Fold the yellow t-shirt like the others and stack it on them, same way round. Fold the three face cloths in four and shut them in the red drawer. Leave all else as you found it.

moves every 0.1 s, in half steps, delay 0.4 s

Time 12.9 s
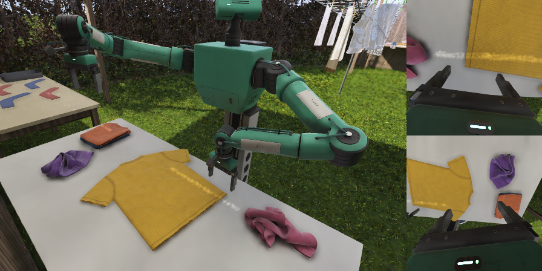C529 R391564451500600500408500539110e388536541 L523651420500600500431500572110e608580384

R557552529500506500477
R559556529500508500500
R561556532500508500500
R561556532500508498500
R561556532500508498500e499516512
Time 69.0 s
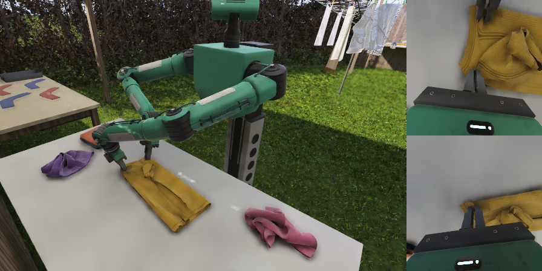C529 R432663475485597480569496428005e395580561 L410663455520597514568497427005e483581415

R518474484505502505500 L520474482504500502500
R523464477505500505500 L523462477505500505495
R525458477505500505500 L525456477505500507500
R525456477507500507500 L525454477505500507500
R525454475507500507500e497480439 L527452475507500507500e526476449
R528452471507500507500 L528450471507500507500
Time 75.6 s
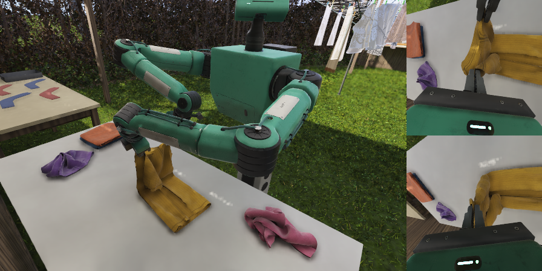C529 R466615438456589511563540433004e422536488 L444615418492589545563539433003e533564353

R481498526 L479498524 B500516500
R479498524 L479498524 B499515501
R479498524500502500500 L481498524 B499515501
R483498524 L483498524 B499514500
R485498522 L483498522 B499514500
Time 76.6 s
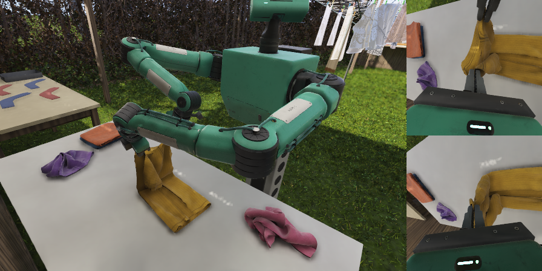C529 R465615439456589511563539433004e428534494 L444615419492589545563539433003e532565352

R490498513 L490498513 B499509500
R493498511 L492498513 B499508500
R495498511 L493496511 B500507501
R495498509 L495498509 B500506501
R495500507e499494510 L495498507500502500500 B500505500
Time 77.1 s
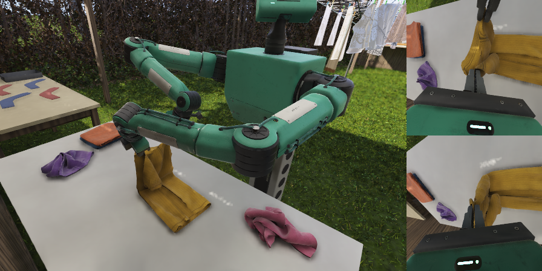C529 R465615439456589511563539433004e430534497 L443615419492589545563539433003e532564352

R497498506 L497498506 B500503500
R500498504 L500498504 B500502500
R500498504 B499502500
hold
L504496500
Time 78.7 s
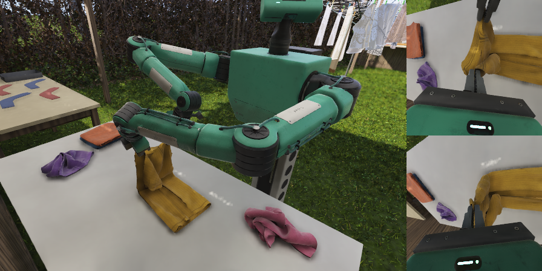C529 R465615439456589511563539433004e433533498 L444615419492589545563539432003e532564353

R541528463509500511500 L541528463511500509500e560532457
R538532466509500509500 L539532464511500509500
R539536464509500509500 L539536462509500509500
R539538462509500509500e551512411 L539538462509500509500
R537540462509500509500e559500412 L537538462509500509500
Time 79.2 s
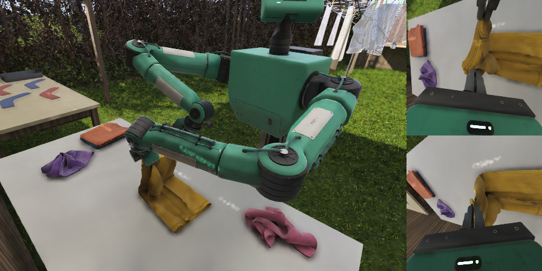C529 R475619429449584518560549437004e438536475 L453619408485584551560549437003e545570340

R535538464509500509500e556514424 L537538464509500509500
R534540468509500509500 L534540466509500509500
R532540470507498507500 L532540468509500509500
R530540471507498507500 L530540471509500507500
R529538473507500507500 L529540473507500507500e541526495
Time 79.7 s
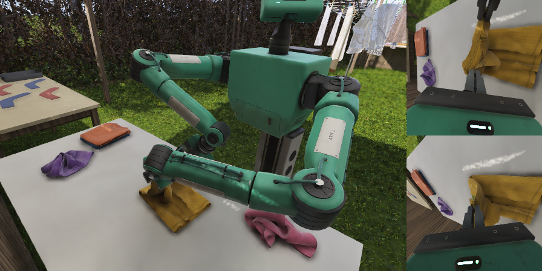C529 R486630417441577526554561442004e454542447 L464630397477577560555561442003e565583330

R527536475507500507500 L527538475505500507500
R525534479505500507500 L523532477505500507500
R516520488 L514520488
L504506498
R500500504500500500500
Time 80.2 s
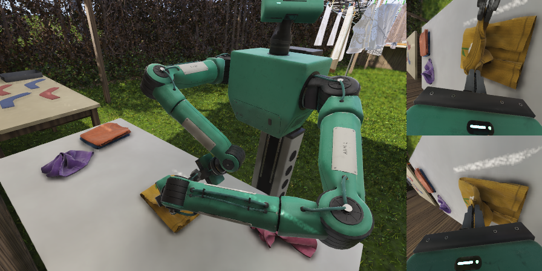C529 R494641409437571531550569447004e464551435 L472641389472570565550569447003e576591328

hold
hold
hold
hold
hold
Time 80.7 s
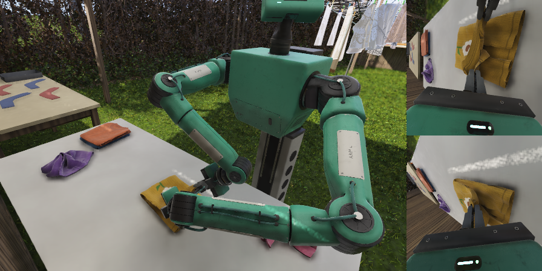C529 R497646406434568533548571449004e469556431 L475646385470568567548571449003e581594327

hold
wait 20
R504506498509502505500 L504506497507498509500
R509516495517504510500 L509516491514496518500
R511522491518502514500 L512524487516496518500
R511524491518500516500 L509524491516498518500
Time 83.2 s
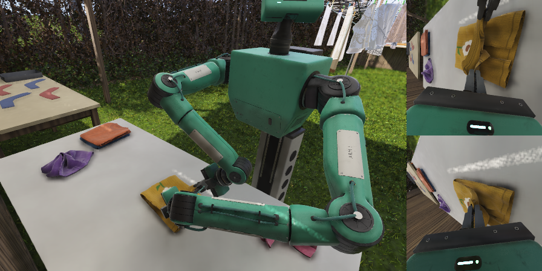C529 R497646406434568533548572449004e470556430 L475646385470568567548571449003e581594327

R509524495516500516500 L509524495516500516500
R507520495514500516500 L509520495516500516500
R506514497516500516500 L506514497516500516500
R504508498514500514500 L504510498514500514500
R502504500509500509500 L502504502509500509500e503516510
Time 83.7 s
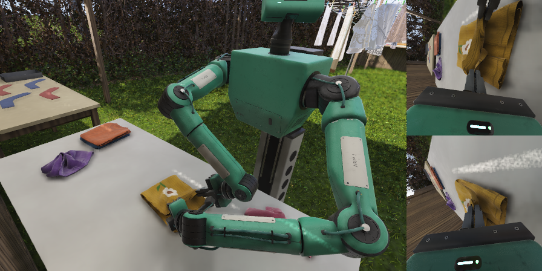C529 R499651404428554544538583460004e479563425 L477651382460554574538584460003e589603330

hold
L500498502
hold
hold
hold
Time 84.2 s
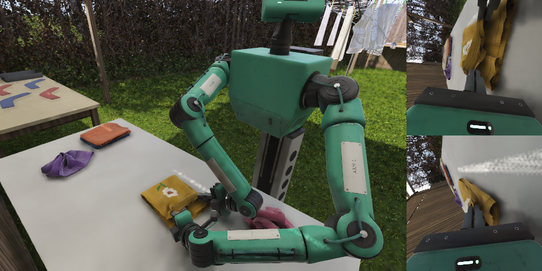C529 R500654402423539550528591471004e489571420 L478655381455539580528592471003e594612335

R500498504 L500498504
L498498504
R500500504
hold
hold
hold
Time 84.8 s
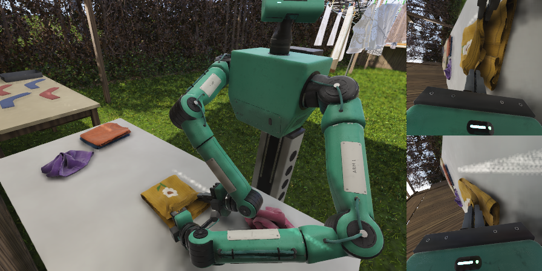C529 R500654403423540550528591470004e489571420 L478655381455539580528591471003e594612334

R500498502500500500511 L502498504500500500513
hold
L500498502
hold
hold
R502498504
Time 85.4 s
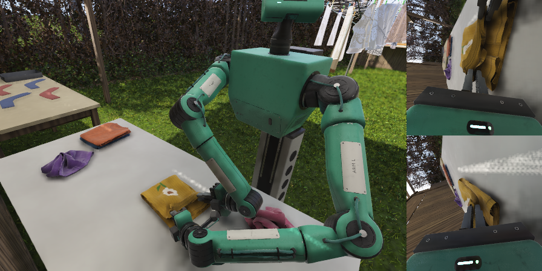C529 R500655403423540550528591470014e489571421 L478654381455539580528591471016e594612335

hold
hold
R500498502
hold
hold
hold
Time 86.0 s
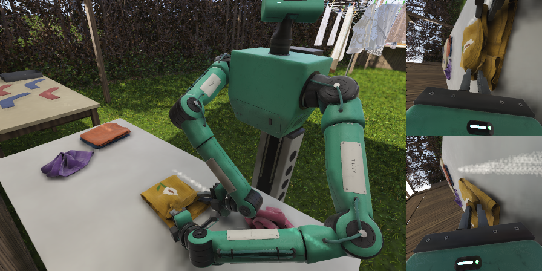C529 R500654403423540550528591471015e489571421 L478654381455539580528592471016e594612335

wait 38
R502498502498500498500 L502498502498500500500
R502498500496500498500 L502498502496500498500
R504498498495500495500 L504498498493500493500
R509498495491500491500 L509496493489500491500
R516494488487500488500 L516494488487500488500
R520490482486500486500 L520492482486500486500
R523486479484500484500 L525486479484500484500
R525480477482500484500 L525478475482500484500
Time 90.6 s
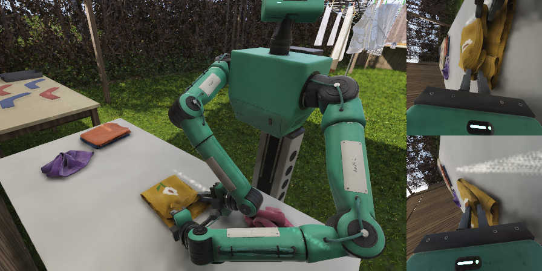C529 R501654402424544549531589468015e488570421 L479654381456544578531589467016e594610334

R525474477480500481534 L523472479480500481534e497444471
R521466480478500479500 L520466482478500479500
R514464488477500477500 L516464488476500479500
R509466493475500477500 L511464493475500477500
R504470498475500477500 L504468498475500475500
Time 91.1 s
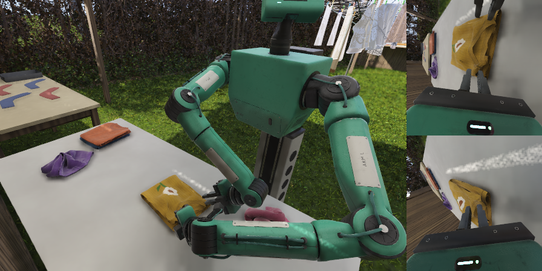C529 R507651396432561540543578455015e485565421 L485651374463561570543578455016e596601327

R500474504475500477500 L500474504475502475500
R495480507475500475500 L497480508475502475500e444454499
R493484509475502475500 L493482511475500477500e437456504
R495488509482502482500 L493488509480500481500
R497494506 L497494506
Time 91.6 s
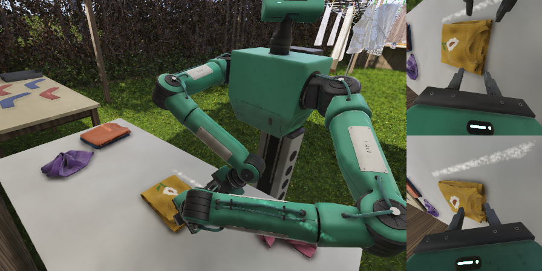C529 R510642393447582523558555439049e473556428 L488642371479582554558555439050e591585321

hold
hold
hold
R495510509495500495500 L493508509495500495500
R490520517489500491500 L488518515489500491500
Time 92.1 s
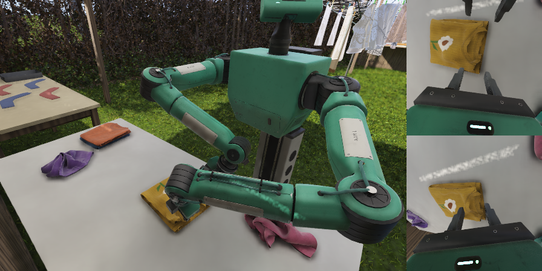C529 R508639394461591510564535432049e461553438 L486640373493591540564535432050e578576322

R483530524486500486500 L481528522486500486500
R481538526482500484500 L479536524482498484500
R481542526480500481500 L477540523480498483500
R483542524480498481500 L479542522482500484500
R487546521486500486500 L486546518486500486500
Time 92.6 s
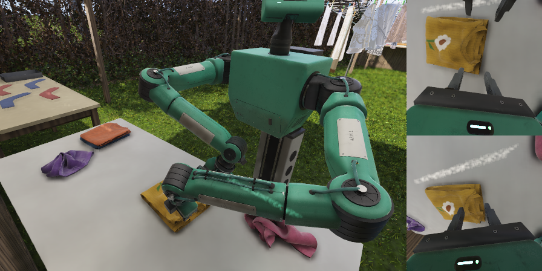C529 R507642396465593505566529430049e458554441 L485643374497594535566528430050e575576323

R492548513491500493500e484530530 L492546513491500491500e460514529
R497540508495500495500e494522515 L495538505495500495500e478512519
R500526504 L498526502e486512512
R502512502 L502514504
hold
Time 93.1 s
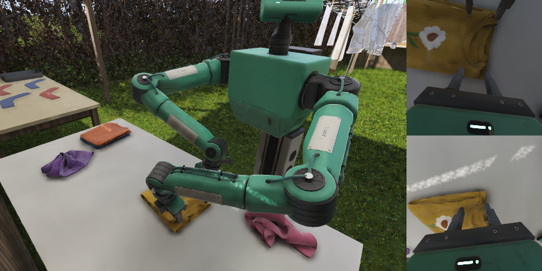C529 R502655402479597490569507428049e446563456 L479655380511597520569507428050e558578332

hold
hold
R500500500
R500502500 L502502502
R500504500 L502506502
R500506502 L502508502
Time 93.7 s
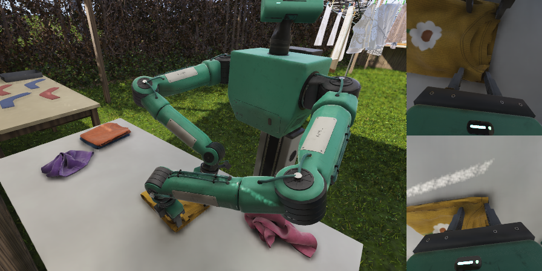C529 R502660402481597489569505428049e446566458 L479660380512597519569506428050e555580335

R500506502 L502506502
R500506500 L503506504
R500504500 L503506504
R500504502 L502506502
R500504502 L502506502
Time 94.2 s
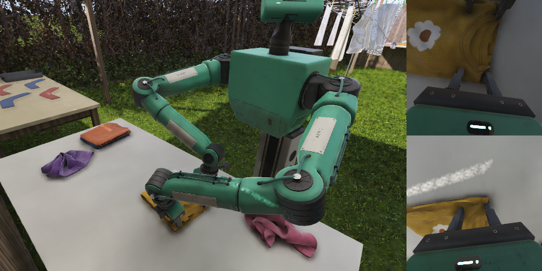C529 R502661402481597489569505428049e446567458 L479662381512597519569506428050e555581335

R500504500 L502506502
hold
hold
R498506502
hold
